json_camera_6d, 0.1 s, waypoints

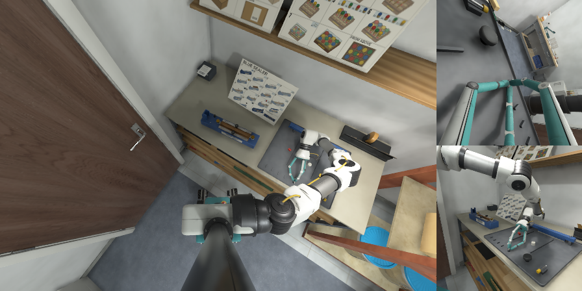R 494 220 1069, -21 96 16, -90 -13 -41, 2, tips 0 -7 198, 7 4 198, -7 4 199. Base. Camera 1101, -1 -36 -93
{"arm": {"position": [0.494, 0.220, 1.069], "rotation": [0.373, 0.233, -0.898, -0.903, -0.130, -0.409], "gripper": 0.002, "thumb": [0.000, -0.007, 0.198], "index": [0.007, 0.004, 0.198], "middle": [-0.007, 0.004, 0.199]}, "base": [0.000, 0.000, 0.000]}

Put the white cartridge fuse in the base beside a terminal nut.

{"arm": {"position": [0.496, 0.206, 1.052], "rotation": [0.374, 0.239, -0.896, -0.905, -0.119, -0.409], "gripper": 0.000, "thumb": [0.000, 0.001, 0.195], "index": [-0.003, -0.001, 0.194], "middle": [0.003, -0.002, 0.194]}, "base": [0.000, 0.000, 0.000]}
